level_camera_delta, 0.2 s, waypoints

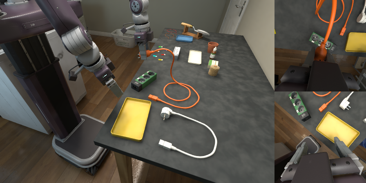R -96 360 453, 31 92 26, 52 7 -85, 93. L 40 341 673, 14 99 -7, -38 -1 -93, 36. Camera 1362, 0 65 76, 100 0 0

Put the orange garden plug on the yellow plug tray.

R433467384497531514500 L468529363499512505464
